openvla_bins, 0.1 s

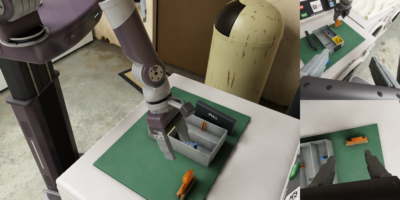R 73 122 711, 34 85 41, -57 53 -63, 66. L -72 -274 893, 10 96 -25, -99 9 -5, 94. Camera 680, 0 -77 -64

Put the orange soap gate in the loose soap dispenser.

129 133 123 128 128 127 180 128 128 128 128 128 128 255
